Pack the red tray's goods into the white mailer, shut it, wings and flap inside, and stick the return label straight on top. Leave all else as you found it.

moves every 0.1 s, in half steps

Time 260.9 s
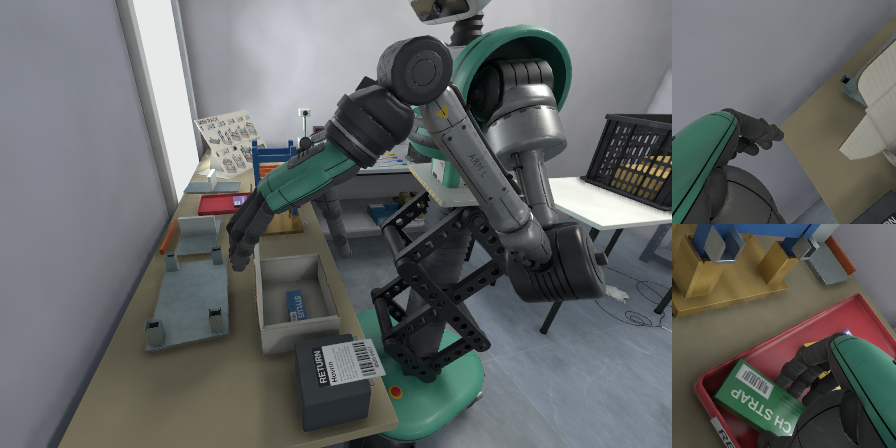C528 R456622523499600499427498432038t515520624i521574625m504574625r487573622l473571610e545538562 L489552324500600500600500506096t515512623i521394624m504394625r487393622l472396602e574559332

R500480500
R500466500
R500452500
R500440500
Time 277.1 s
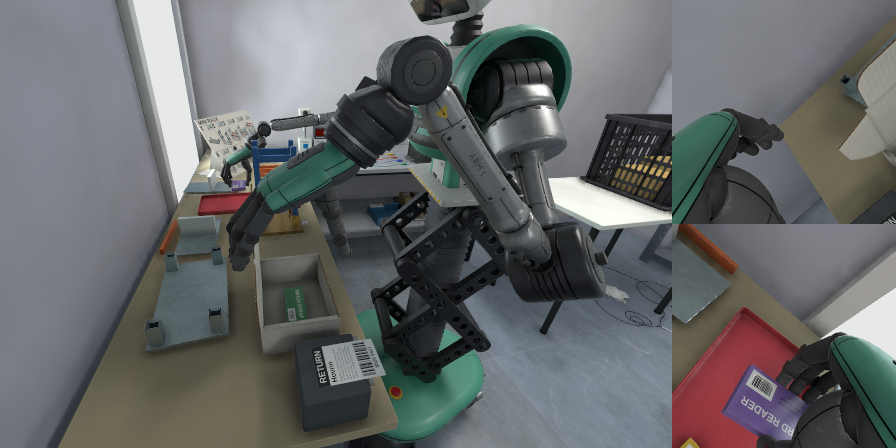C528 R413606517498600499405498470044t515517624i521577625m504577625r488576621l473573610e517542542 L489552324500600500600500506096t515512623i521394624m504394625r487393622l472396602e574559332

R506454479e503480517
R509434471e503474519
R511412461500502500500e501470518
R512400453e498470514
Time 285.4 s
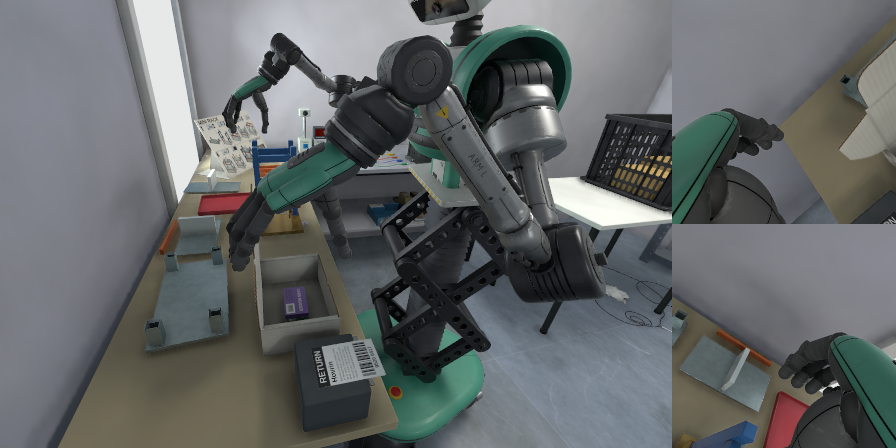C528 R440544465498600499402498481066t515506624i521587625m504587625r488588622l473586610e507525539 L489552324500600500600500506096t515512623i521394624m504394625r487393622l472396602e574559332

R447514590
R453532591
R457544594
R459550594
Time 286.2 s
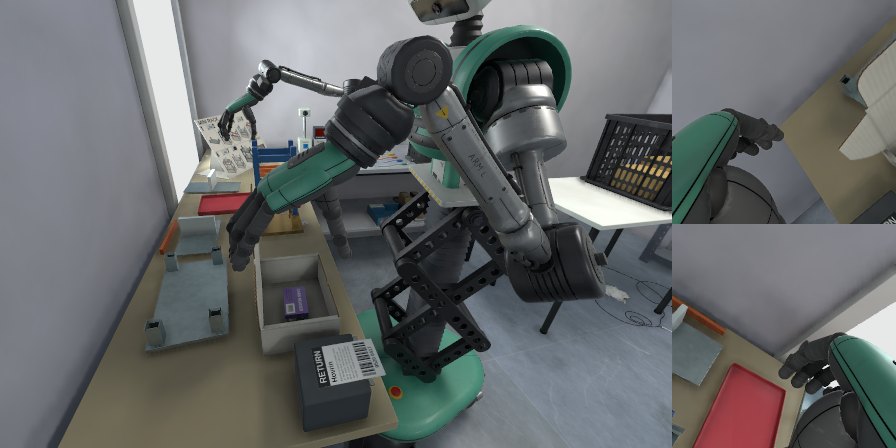C528 R423560502498600499402498482066t515506624i521587625m504587625r488588622l473586610e519529551 L489552324500600500600500506096t515512623i521394624m504394625r487393622l472396602e574559332

R486572569500506500500
R500582555502508500500e525510517
R515596539502510500500
R527602529500512502500
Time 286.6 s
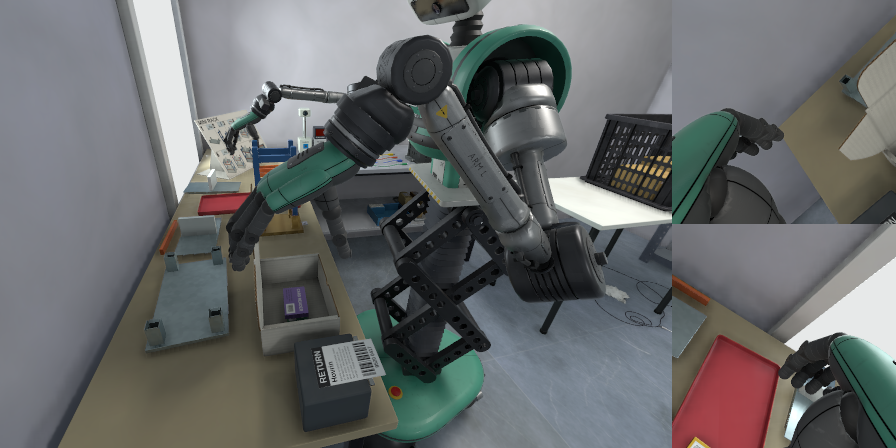C528 R422577514498600500401498487066t515506624i521587625m504587625r488588622l473586610e524531554 L489552324500600500600500506096t515512623i521394624m504394625r487393622l472396602e574559332

R535608522500512500500
R533604522500512500500
R529594517500512500500
R525578517500510500500
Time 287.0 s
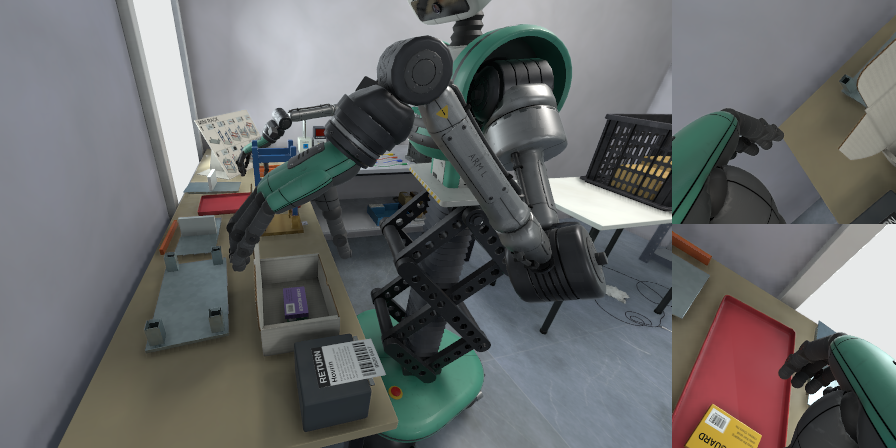C528 R428596518498600500400498495066t515506624i521587625m504587625r488588622l473586610e530536556 L489552324500600500600500506096t515512623i521394624m504394625r487393622l472396602e574559332

R518556511500508500500
R511536508
R506516503
hold
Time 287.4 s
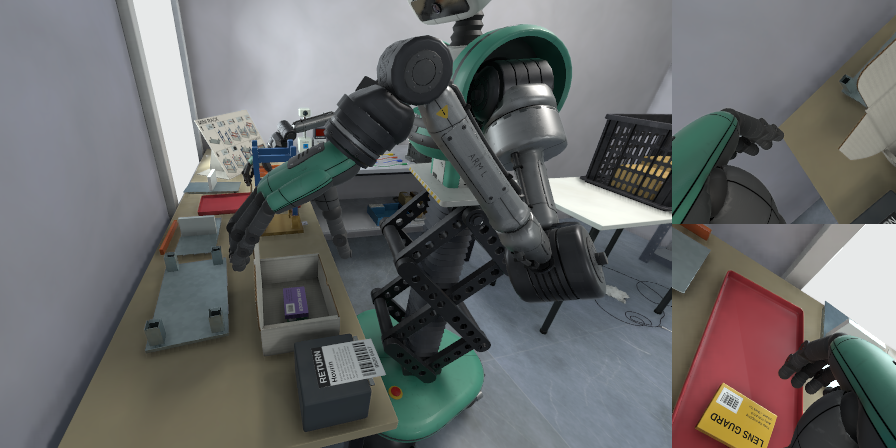C528 R432606520498600500400498499066t515506624i521587625m504587625r488588622l473586610e532539556 L489552324500600500600500506096t515512623i521394624m504394625r487393622l472396602e574559332

hold
hold
hold
R500510498
R500522498
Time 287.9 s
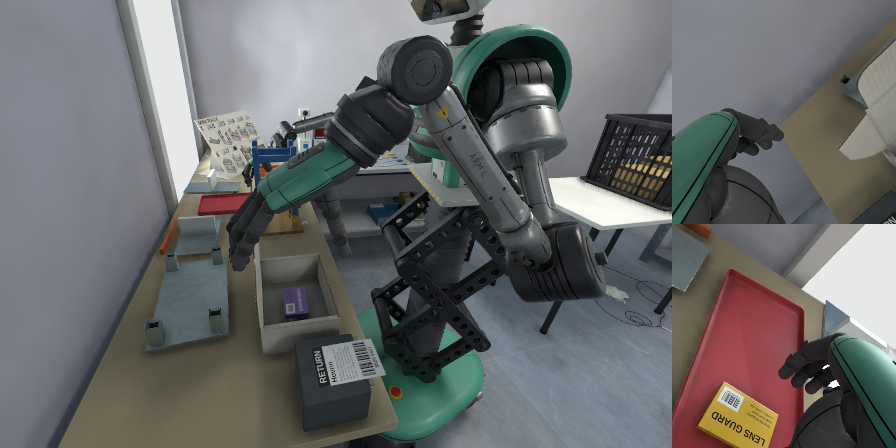C528 R432608520498600500400498499066t515506624i521587625m504587625r488588622l473586610e532539556 L489552324500600500600500506096t515512623i521394624m504394625r487393622l472396602e574559332

R500540498
R498550498
R500552498
R500542500
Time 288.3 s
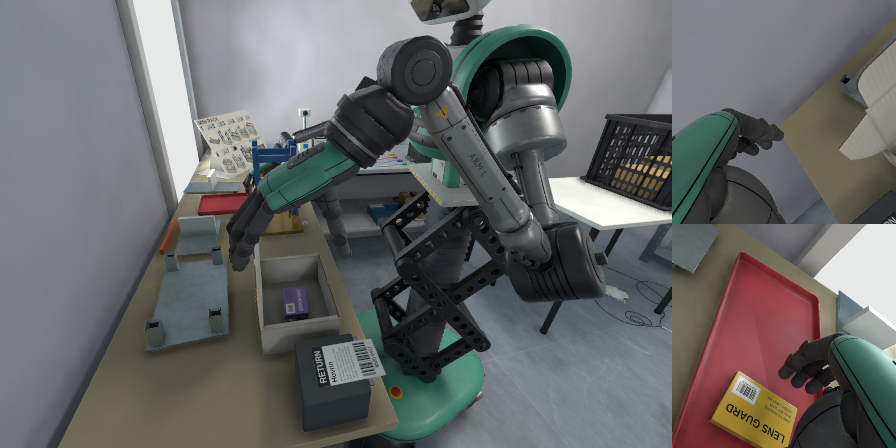C528 R432617520498600500400498499066t515506624i521587625m504587625r488588622l473586610e531543553 L489552324500600500600500506096t515512623i521394624m504394625r487393622l472396602e574559332

R500532500e494508491
R500526500
R500518500
R500512500
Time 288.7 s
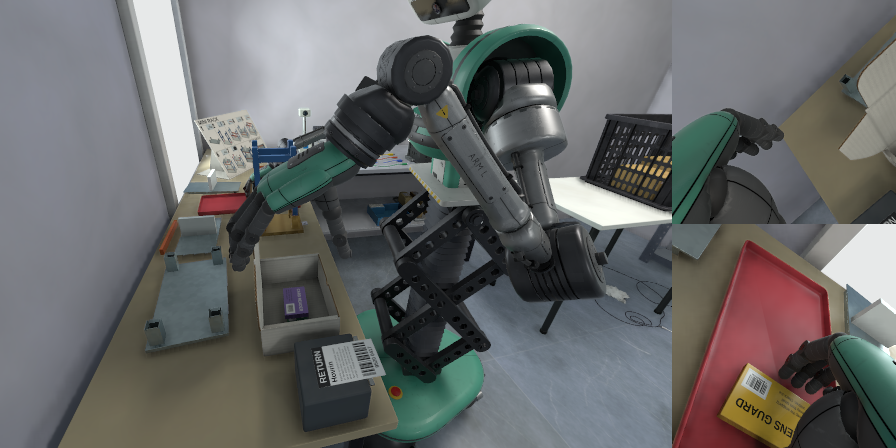C528 R432622520498600500400498499066t515506624i521587625m504587625r488588622l473586610e530544552 L489552324500600500600500506096t515512623i521394624m504394625r487393622l472396602e575559332

hold
hold
hold
R500500500t500506500i500494500m500494500r500494500l499499499
Rt500512500i500489500m500489500r500489500l499493499
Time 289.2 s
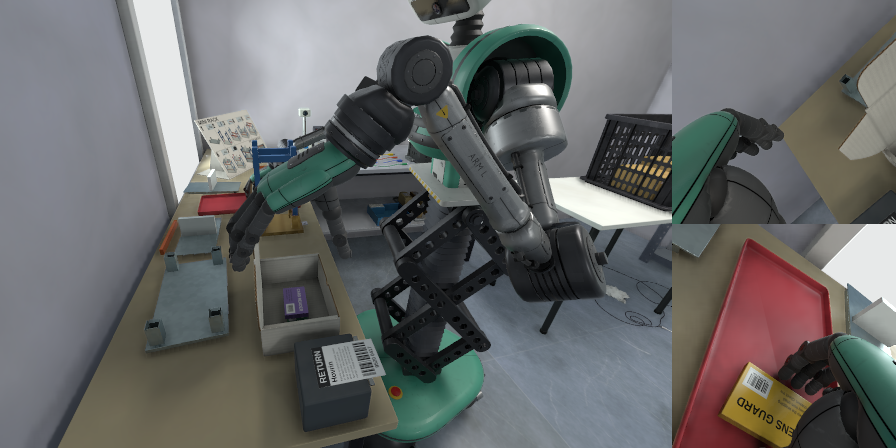C528 R432622520498600500400498499061t515509624i521584625m504584625r488585622l473584611e530545551 L489552324500600500600500506096t515512623i521394624m504394625r487393622l472396602e575559332

Rt500512500i500488500m500488500r500488500
Rt501503500i500499500m500499500r500495500l500496498
Rt501507499i500499499m500501499r500498500l500498499
Rt501513498i500496499m500500499l500499500
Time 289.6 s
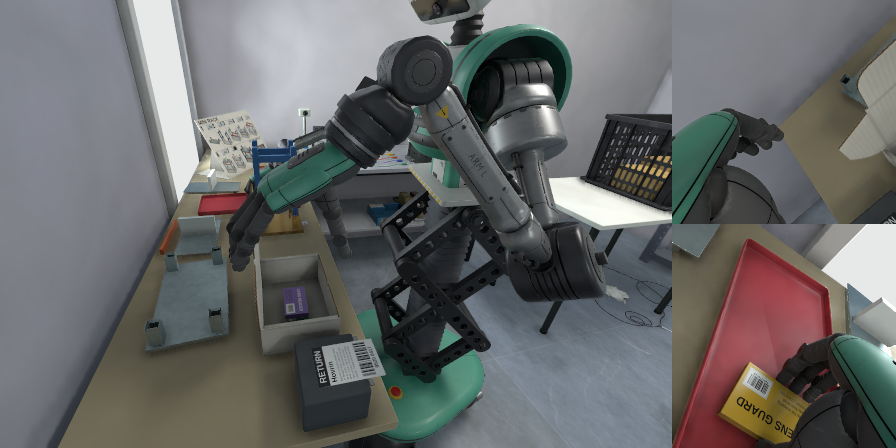C528 R432622520498600500400498499051t515514624i521579625m504580625r488578622l473579609e530545551 L489552324500600500600500506096t515512623i521394624m504394625r487393622l472396602e575559332

Rt500514498i500494499m500497499
Rt500514498i500491499m500495499r500498500l500499500
Rl500497500
hold
R500496500r500497499
R500492500
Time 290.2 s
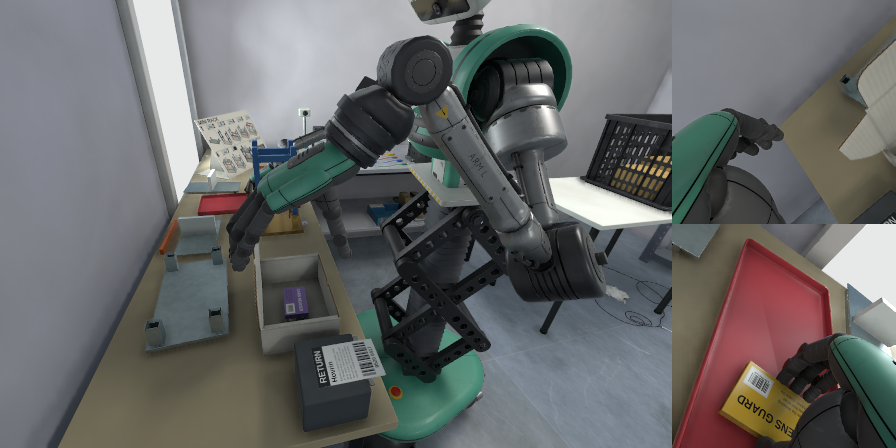C528 R432622519498600500400498499048t516516624i521579625m504579625r487578622l472575609e530545551 L489552324500600500600500506096t515512623i521394624m504394625r487393622l472396602e575559332

R500480500
R500466500
R500450500t499514498m501496500
R500440500
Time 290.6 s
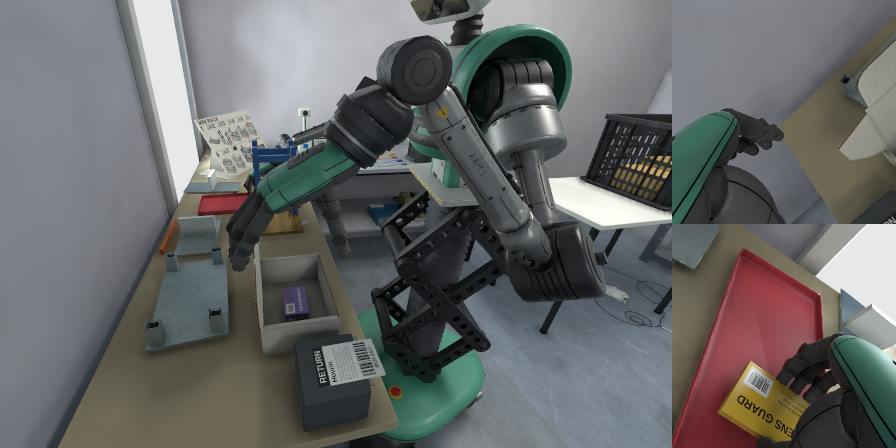C528 R432616520498600500400498499048t515516624i521579625m504578625r487577621l472575609e531542553 L489552324500600500600500506096t515512623i521394624m504394625r487393622l472396602e575559332

R500440500
R500452500
R500470500
hold
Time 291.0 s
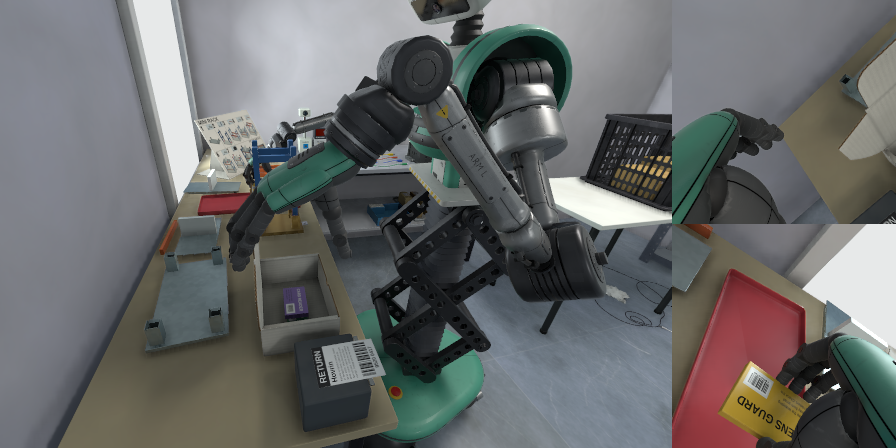C528 R432607520498600500400498499048t515516624i521578625m504579625r487577621l472575609e532539556 L489552324500600500600500506096t515512623i521394624m504394625r487393622l472396602e575559332

hold
hold
R498488498
R495474495
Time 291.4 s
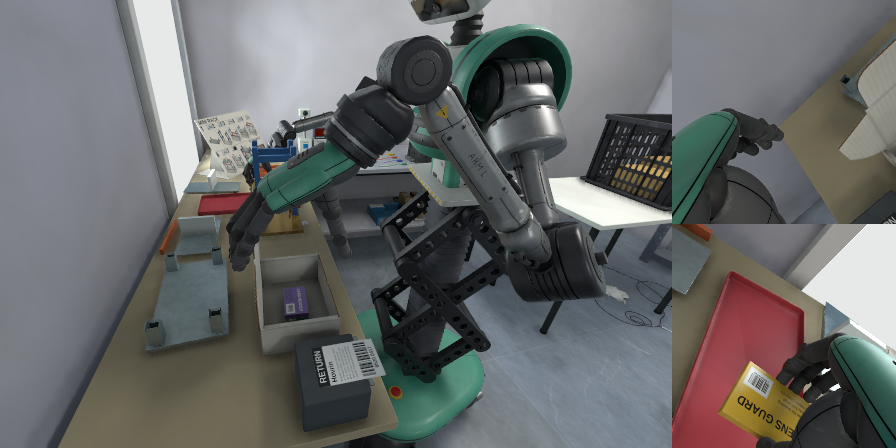C528 R431605519498600500400498499048t515516624i521578625m504579625r487577621l472575609e532538556 L489552324500600500600500506096t515512623i521394624m504394625r487393622l472396602e575559332

R487452494
R484434489
R478412484500502500500
R475398483e476474496
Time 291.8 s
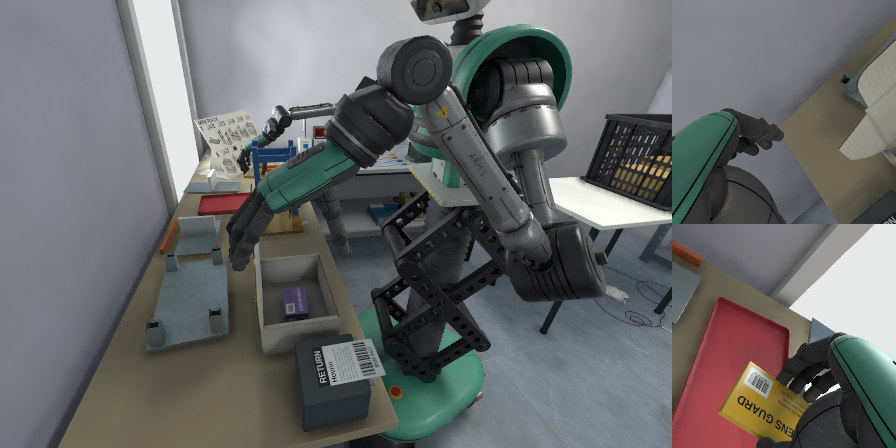C528 R428594518498600500400498500048t515516624i521578625m504579625r487577621l472575609e530536556 L489552324500600500600500506096t515512623i521394624m504394625r487393622l472396602e575559332

R471390481e471472493
R473390479e468474488
R481396470e468478484
R489402461500502500500
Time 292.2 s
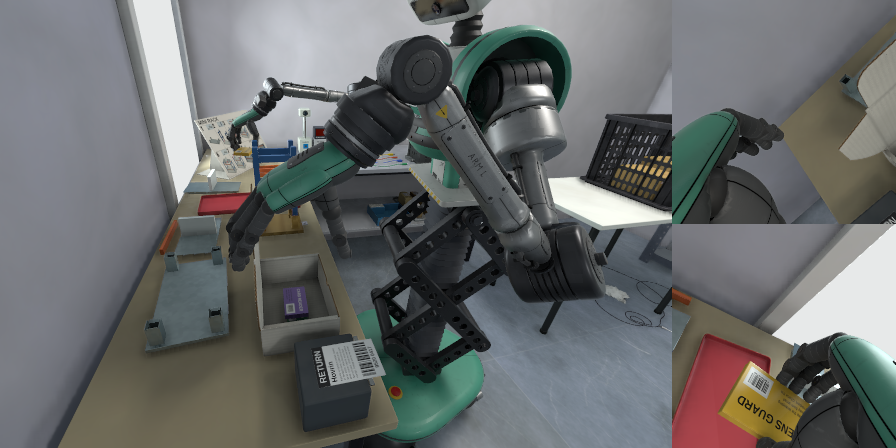C528 R423572513498600500400498500048t515516624i521578625m504579625r487577621l472575609e524531554 L489552324500600500600500506096t515512623i521394624m504394625r487393622l472396602e574559332

R502412445
R512422431500502500500
R523432419500502500500
R528438414500504500500
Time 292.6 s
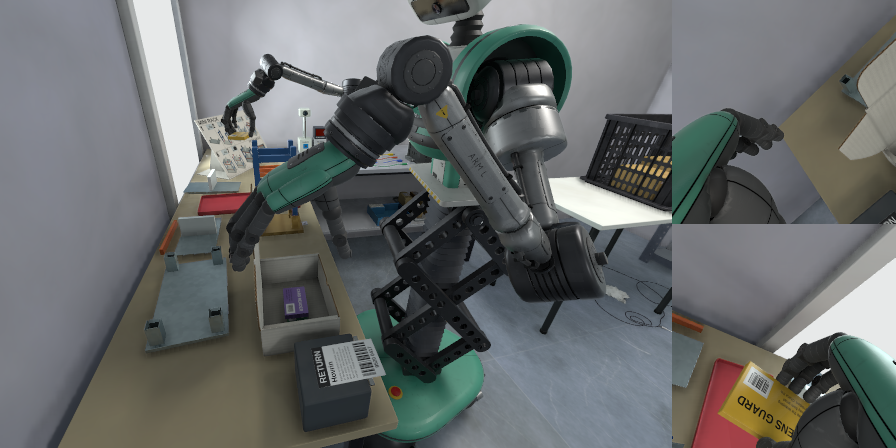C528 R425554498498600500400498502048t515516624i521578625m504579625r487577621l472575609e517528549 L489552324500600500600500506096t515512623i521394624m504394625r487393622l472396602e574559332

R527446419
R523456431500502500500
R517470452
R512480470
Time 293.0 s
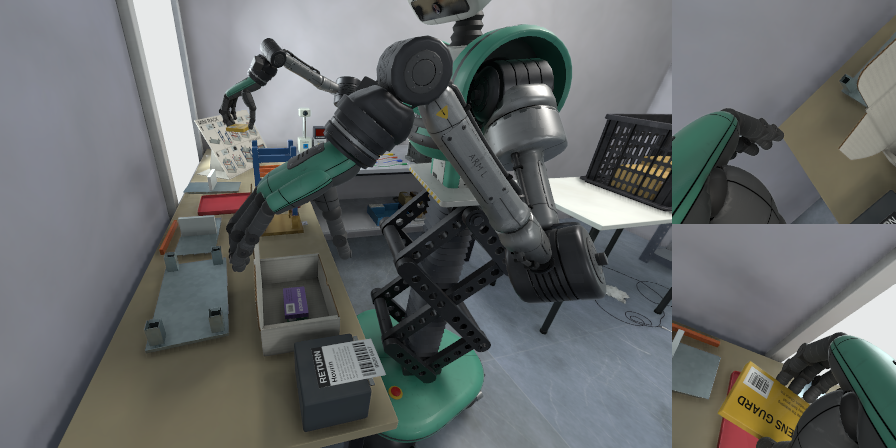C528 R429546486498600500400498504048t515516624i521578625m504579625r487577621l472575609e511527544 L489552324500600500600500506096t515512623i521394624m504394625r487393622l472396602e574559332

R506490487
hold
hold
B500501501
B496504508
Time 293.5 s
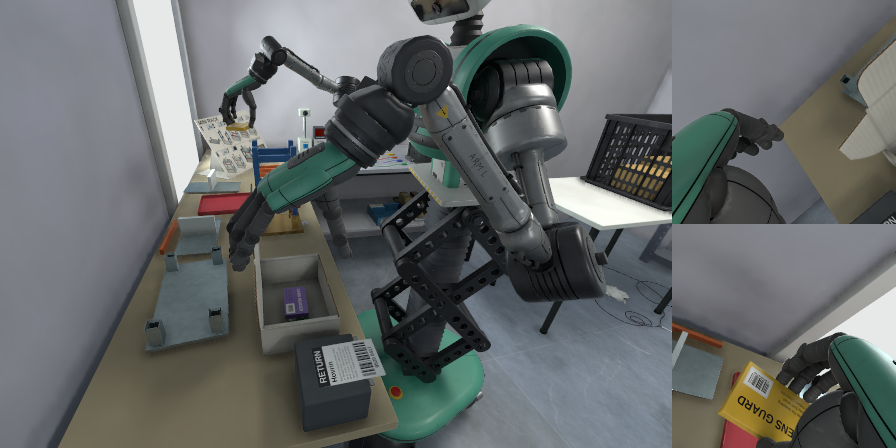C528 R430545484498600500400498504048t515516624i521578625m504579625r487577621l472575609e511526543 L489552324500600500600500506096t515512623i521394624m504394625r487393622l472396602e575559332

B489510522
Rt498514498m499495499r501498500 B480517540
B473524555
B467528565
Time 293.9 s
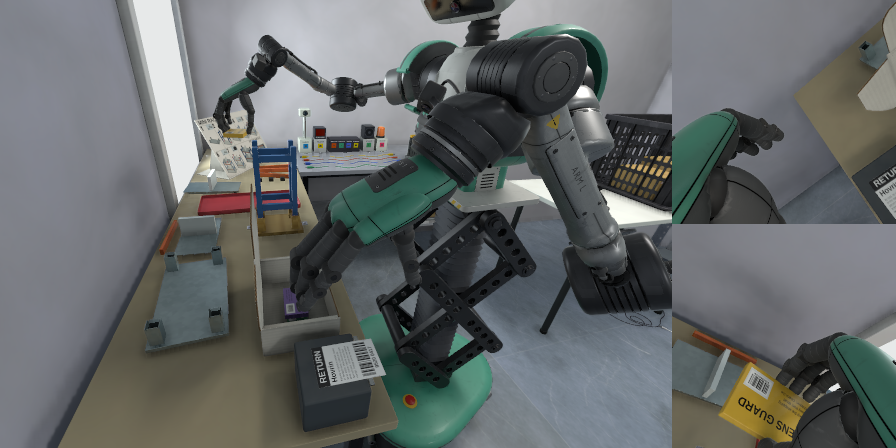C528 R433546465498600499400498494048t514516624i521578625m504579625r488578621l472575609e508526530 L507552311500600500599500516096t515512623i521394624m504394625r487393622l472396602e592559327

R507494495502502500500 B463531572
B461532575
Rt501514498i500493500 B463531573
B466528566
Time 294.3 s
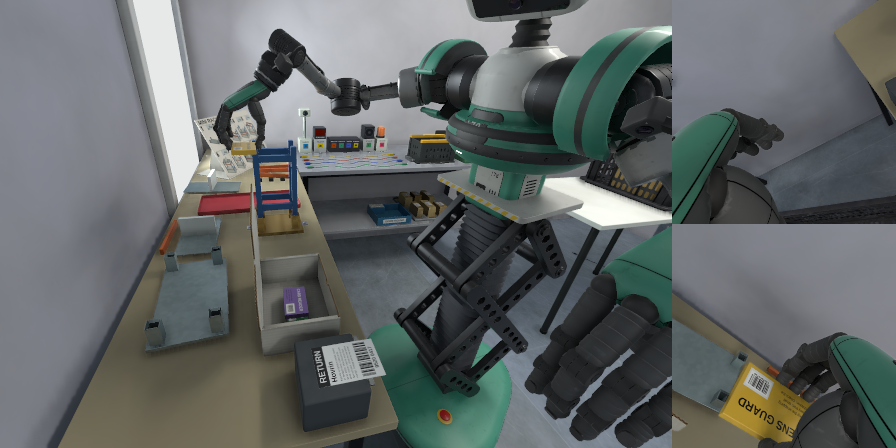C528 R451545418498600500404498472048t514516624i521578625m503579625r488578622l472575609e508526503 L559552286500600500593500538096t515512623i521394624m504394625r487393622l472396602e632559321

B472523557
B479518544
B487512527
hold
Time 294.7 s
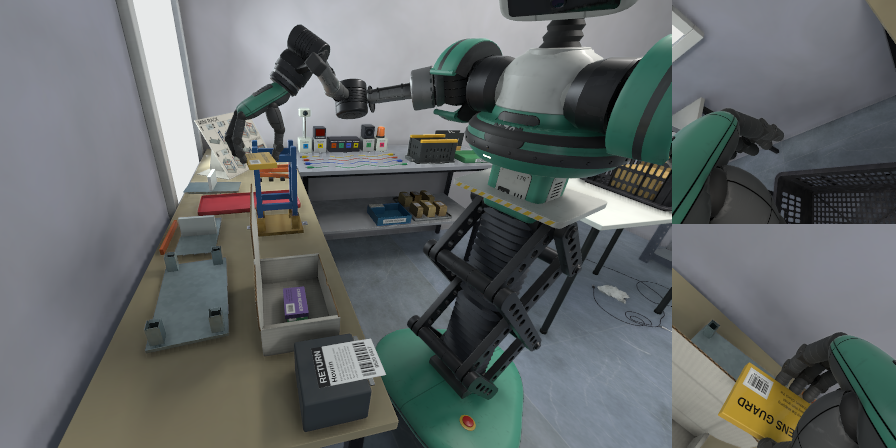C528 R463545399498600500408498462048t514516624i521578626m503579625r488578622l472575609e511526486 L585552279499600500588501548096t515512623i521394624m504394625r487393622l472396602e657559322

hold
hold
hold
hold
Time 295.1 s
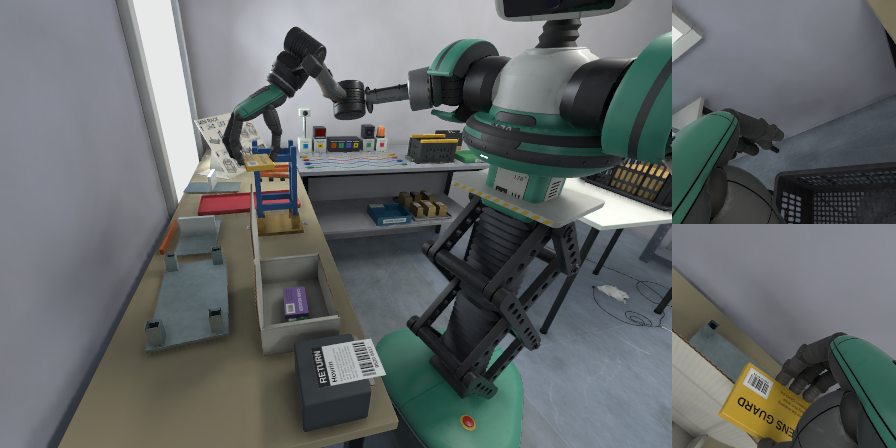C528 R461545399498600499407498462048t514516624i521578626m503579625r488578622l472575609e511526486 L583552279500600500588500547096t515512623i521394624m504394625r487393622l472396602e657559322

hold
hold
Rt502514498i499493499
hold
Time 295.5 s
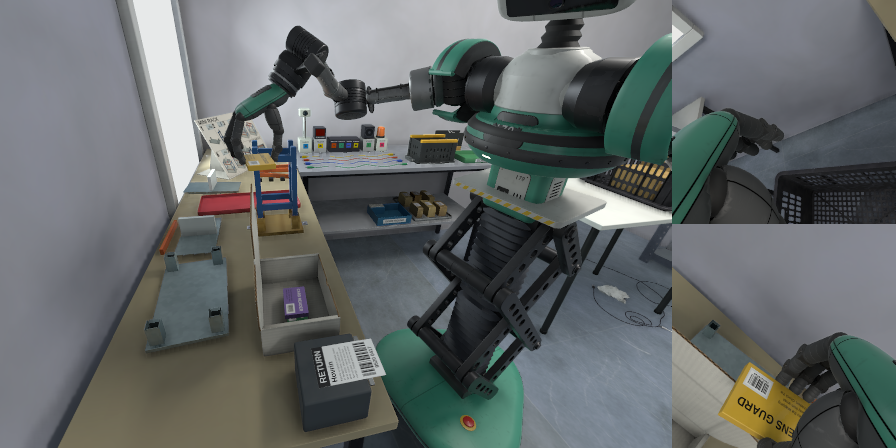C528 R462545399498600499407498462048t515515624i521578626m503578625r488578622l472575609e511526486 L583552279500600500588500547096t515512623i521394624m504394625r487393622l472396602e657559322

hold
R512504500500502500500
R524512502500504500500
R544526504500506500500
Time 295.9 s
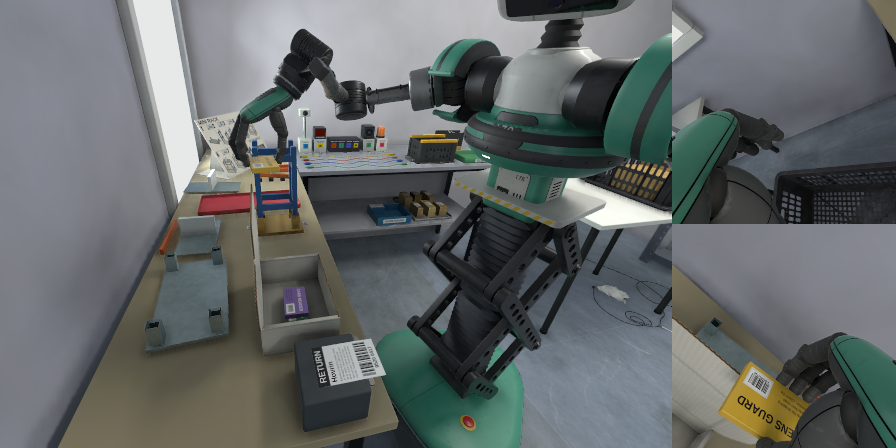C528 R465547399498600499407498464048t515515624i521578625m503578625r488577621l472575609e511527486 L583552279500600500588500547096t515512623i521394624m504394625r487393622l472396602e657559322

R558538504500510500500
R569554498500510500500
R569566490500512500500
R557580476500510500500
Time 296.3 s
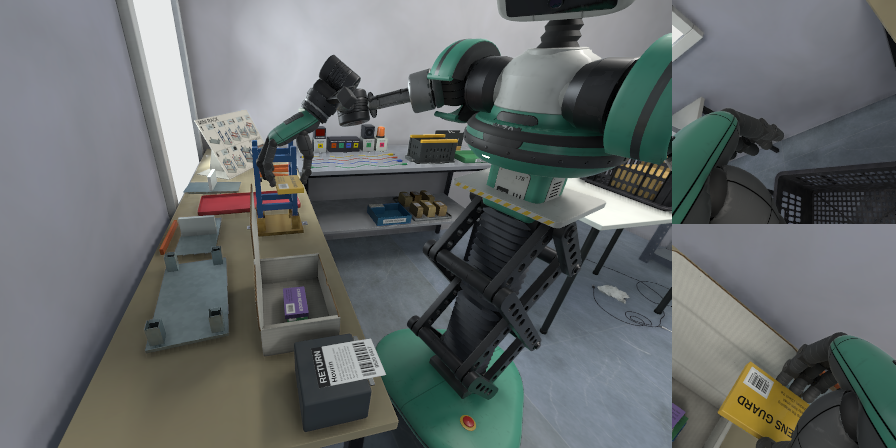C528 R478558398498600499404498471048t515515624i521578625m503578625r488577621l472575609e513532489 L583552279500600500588500547096t515512623i521394624m504394625r487393622l472396602e657559322

R539592462500508500500t499514498m501495499r500498500
R525598452e507538463
R515602448500504498500e506538456
R511602447500504500500e509538451
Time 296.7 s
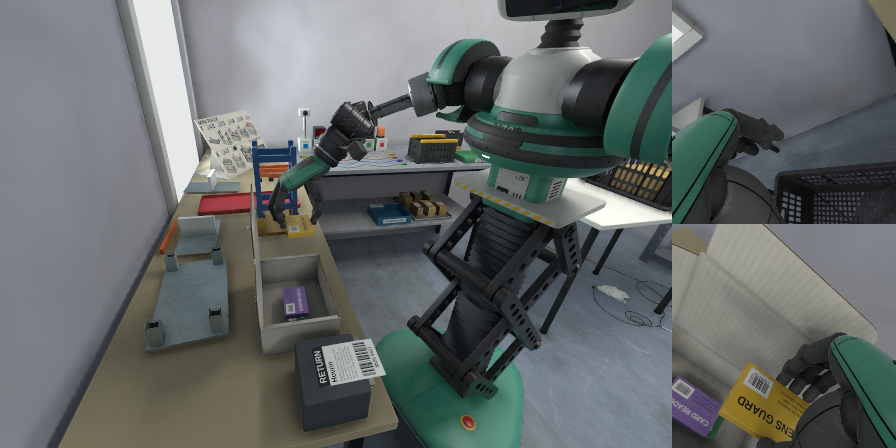C528 R483576390498600499403498474048t515515624i521578625m504578625r488577622l472575609e515540482 L583552279500600500588500547096t515512623i521394624m504394625r487393622l472396602e657559322

R511604447500504500500e513542450
R507598452e517538452
R501594460500502500500e518534458
R493584472e516528468
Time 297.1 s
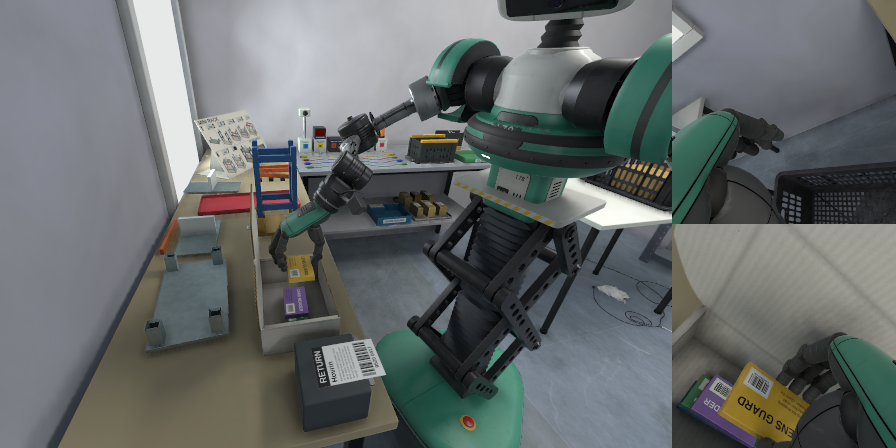C528 R484596380499600500403499476048t515515624i521578625m504578625r488577622l472575609e517548472 L583552279500600500588500547096t515512623i521394624m504394625r487393622l472396602e657559322

R489576482500502502500e514524476
R489564492e511520486
R492550497e510514492
R496538499498500500500
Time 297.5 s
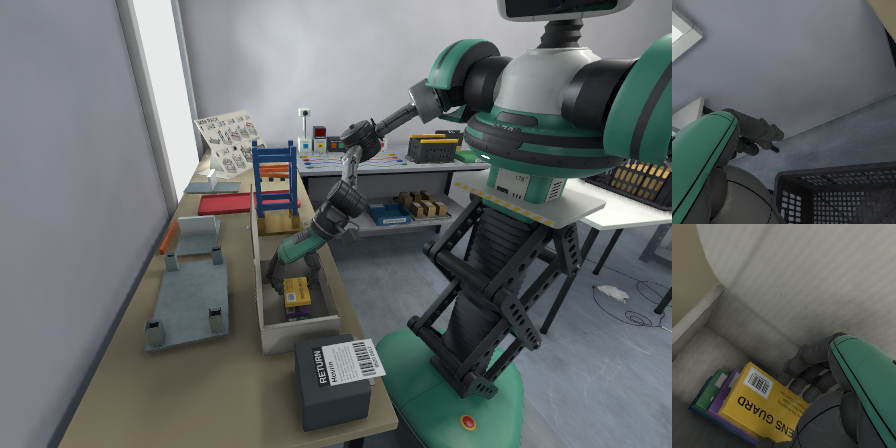C528 R482611377498600500403498477048t515515624i521578625m504578625r488577622l472575609e520552468 L583552279500600500588500547096t515512623i521394624m504394625r487393622l472396602e657559322

R498526500
R500516500
R500508500
hold
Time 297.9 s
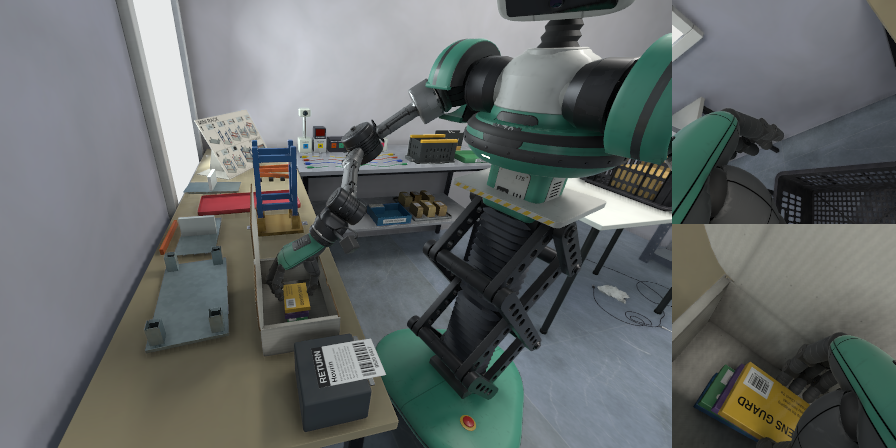C528 R482614377498600499403498477048t515515624i521578625m504578625r488577622l472575609e521553468 L583552279500600500588500547096t515512623i521394624m504394625r487393622l472396602e657559322

hold
hold
Rt500507499i500496499m500498499r500499500 L493500505t500495501i500505501m500506500r500506500l500504502
R500498502t501500500i500499500m500499500r500499500 L482502511502502500500t500489501i500511501m500511500r500511500l500508504
Rt500499500i500501500m500501500r500501500l500501500 L466504518504502503500t500489501i500512501m500512500r500512500
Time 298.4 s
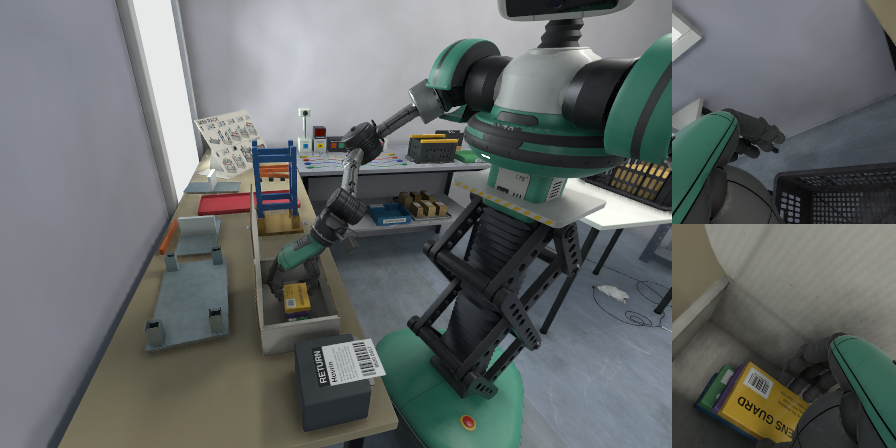C528 R482614377498600499403498477049t515514624i521579625m504579625r488577622l472575609e521553468 L582553280500600501588500547092t515507624i521401625m504400625r488399622l472400604e657559322

R500498500t500499500i500502500m500502500r500502500l500502500 L452506528506504503500t500487500i500512500m500512500r500512500l500505502
R500494500t499499500i500503500m500503500r500503500l500503500 L438508538508504503500t500488500i500511500m500512500r500512500l501506503
R500488500t500498500i500503500m500503500r500504500l500504500 L425510543509506504500t500488500i500511500m500512500r500512500l501510503
R500480500t500494500i500505500m500505500r500507500l500510500 L419512546511506504500t500487500i500511500m500512500r500512500l500514502
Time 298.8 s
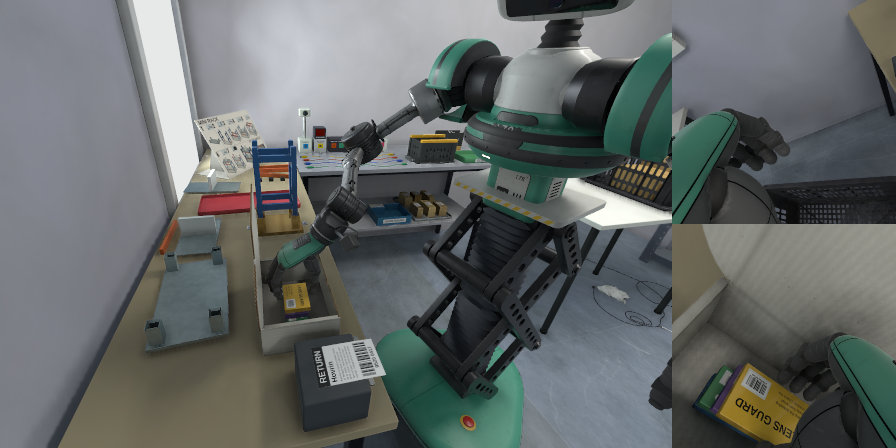C528 R482613377498600499403498477054t515512624i521582625m504581625r488580622l472578609e521553468 L570554287498600506590500544061t515491624i521416626m504415625r488415622l473409608e653558319

R502472500t500495500l501507500 L416512548511506504500t500489500i500511500m500512500r500512500l500515501
R504458503l501504500 L416512548511506506500t500490500i500512500m500512500r500512500l500512500
R507448507t500505500i500497500m500497500r500497500l500497500 L416512548511506506500t500492500i500506500m500505500r500505500l500505500
R509442516496500499500t501511500i500491500m500490500r500490500l500491500 L416512548511506506500t500498500i500505500m500505500r500504500l500505500
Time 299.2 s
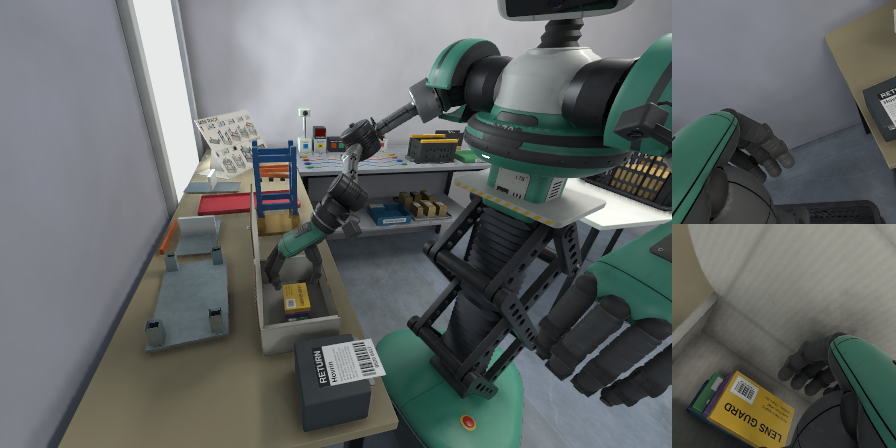C528 R483605378498600499403498477061t515509624i521585625m504585625r488585622l473585609e519551470 L553557297496599514592498540035t515479625i521429626m504429625r488429622l472425609e644557316

R509442528494500499500t500513500i500488500m500488500r500488500l500489500e489480541 L416510548511506506500t500497500m500502500r500502500l500504500
R506442544491500496500t500511500i500488500m500488500r500488500l500490500e489476559 L416510550511506506500t500498499i500503499
R500444555487500496500t500502500i500499500m500499500r500495500l500497500 L416510550509506506500t500491498i500505499m500503499
R496446566483502493500t501506499i500497499m500499499r500496500l500497500 L416512550509506506500t500499500i500501500m500501500
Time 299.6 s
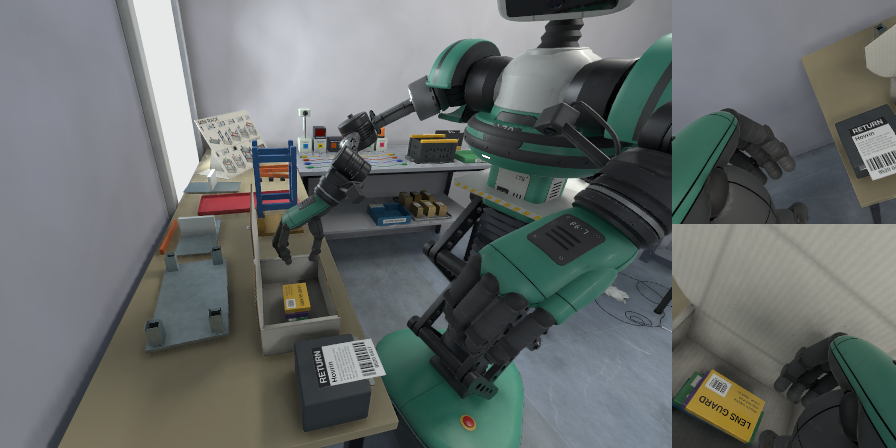C528 R484595384499600494403498477035t515521624i521572625m504572625r488572622l473573609e518547481 L538559307494598521593498536029t515476624i521432625m504431625r488430622l472428609e631559316

R491448572481502493500t500502500i500497500m500497500l500499500 L416512548509506506500i500498501
R485448572481502495500t500501500i500498500m500498500 L416512548511506506500m500499500
R481448570481500495500t500505499i500496500m500497500 L416510548511506506500m500499500
R476444565481500495500t499500500i501500500m501500500 L416510548511506506500
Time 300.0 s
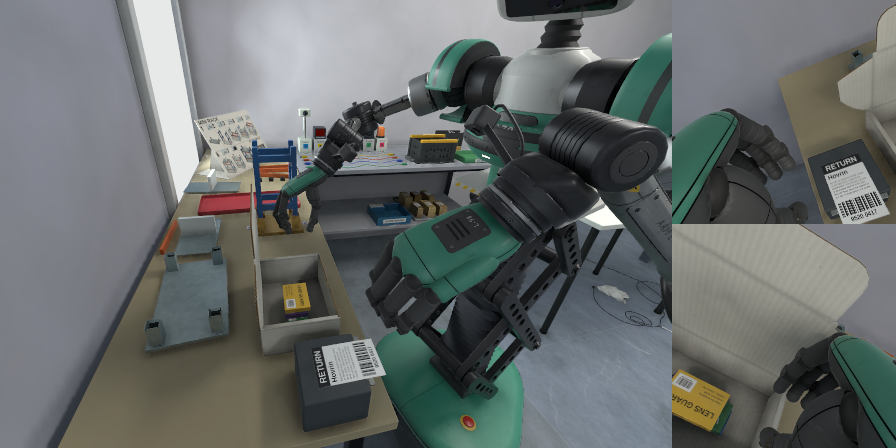C528 R482583399503598479402498479031t515524624i521570625m504570625r488570622l473572609e521540500 L519562319492595529595498531029t515475624i521431626m504431625r488430622l472429609e617560319

R473442562481500493500t500505500i500497500m500498500 L417510546509506506500
R467442557481502493500t500499501i500500501m500499500 L415512546509506506500
R463446550481502495500t500503500i500498500 L415512546509506506500
R454454539483502495500t500498500i500501500 L414512539509506506500
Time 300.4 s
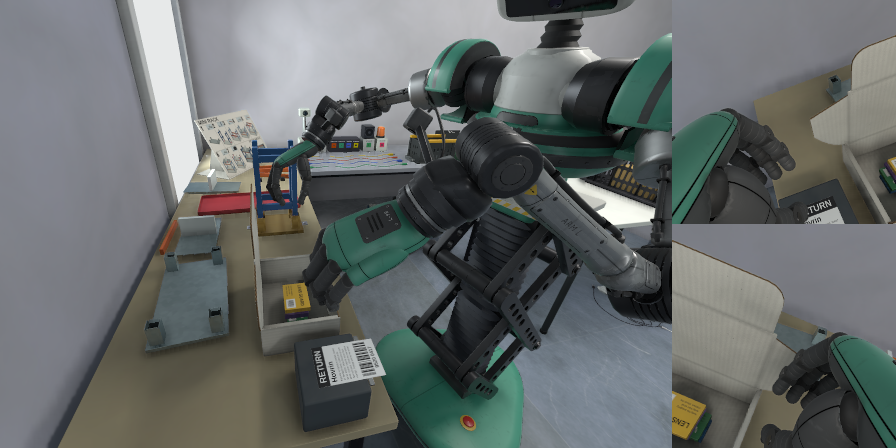C528 R477573409506594468402499479027t515527624i521569626m504569625r488570622l473572609e526531513 L504564328491593535596499527029t515475624i521431626m504431625r488430622l472429609e603559324

R447464525487500496500 L415512533507504505500
R440478507491500496500i500501500e494492497 L413510523505502505500
R438490495494500499500e485502481 L414510515
R444500486496500499500 L422508504502500502500
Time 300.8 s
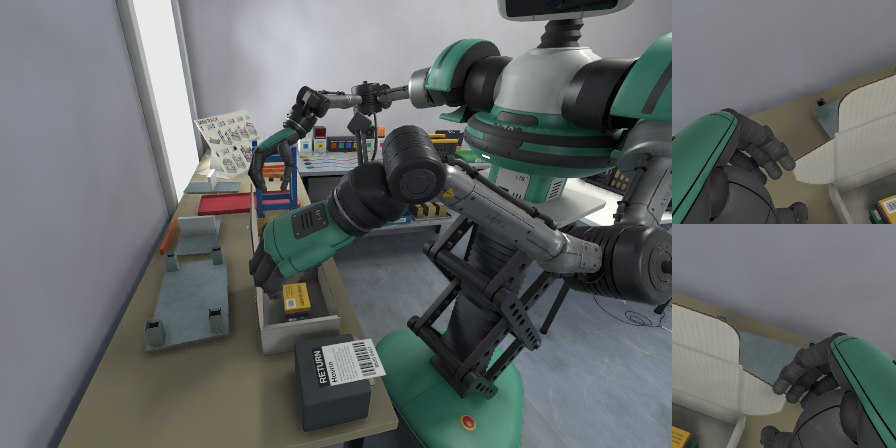C528 R464566413508591459402500480029t515525624i521569625m504569625r488570622l473572609e526528514 L484566335490591540597500524029t515475624i521431626m504431625r488430622l472429609e590554330

R450504483 L437508501
R464504485 L456504498e471468505
R477502490 L472502497e485476495
L489500496
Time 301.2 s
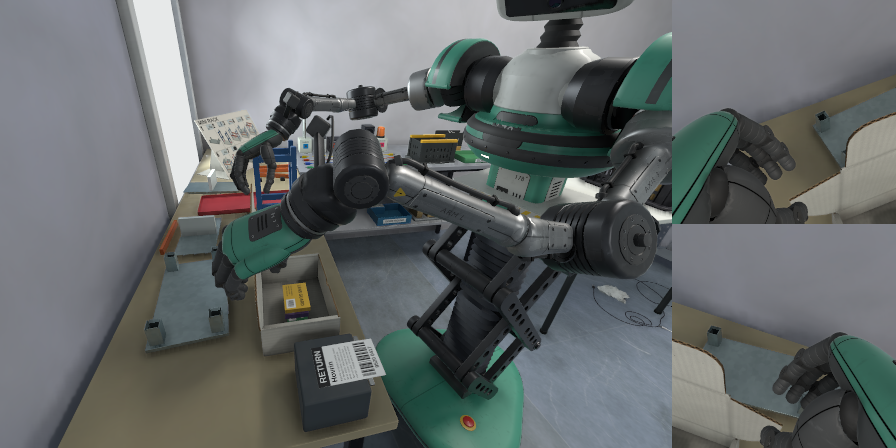C528 R456567410509590458402500479029t515525624i521569625m504569625r488570622l473572609e522531508 L474567336490591541597500523029t515475624i521431626m504431625r488430622l472429609e583547332

hold
R500498500 L500498500
hold
L500500500
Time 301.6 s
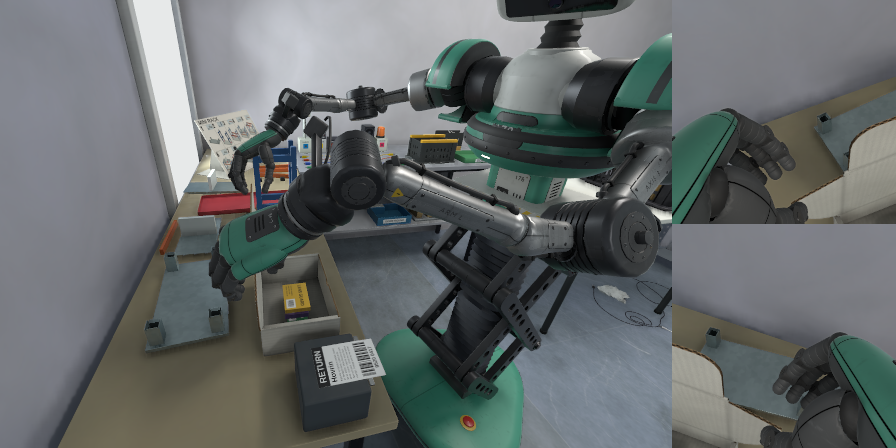C528 R456567410508591458402500480029t515525624i521569625m504569625r488570622l473572609e522531508 L473568336490591541597501524029t515475624i521431626m504431625r488430622l472429609e582547332

R502502498 L500502502
R503506496 L499506504e503498496
R501516494 L496516509e503496492
R502524490500502500500 L496524513e503498494
